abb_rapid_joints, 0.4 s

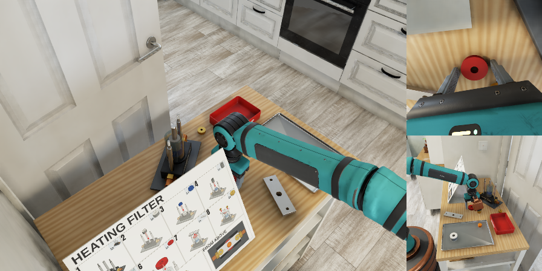R joints -16 3 106 0 71 84, 648 170 13, 0 0 -100, 93 38 0, 72. Camera 154 507 893, 59 -30 -75, -45 -89 0
MoveAbsJ [-16.2,2.9,105.8,-0.1,71.4,84.0], vmax, fine, tool0;
g_MoveTo 71.8;

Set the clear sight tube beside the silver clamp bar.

MoveAbsJ [-16.2,2.5,104.3,-0.1,73.3,83.9], vmax, fine, tool0;
